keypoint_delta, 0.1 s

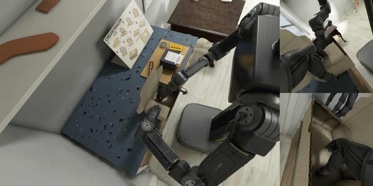R 43 945 371, -4 100 6, -89 -1 -46, 70, tips 11 -3 104, 18 81 105, 3 78 105, -10 81 102, -23 81 89. L -16 865 228, 7 98 16, -38 18 -91, 66, tips 13 -1 105, 18 -77 106, 3 -81 105, -11 -78 102, -23 -77 91. Base. Camera 1759, -13 91 40, 99 14 0

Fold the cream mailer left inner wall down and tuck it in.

R500510502499499498507501502t502503500i500498501m500502501r500499500l500500500 L502517505497502495501501503t500501500i500495499m500497501r500501500l499499500 B500500500
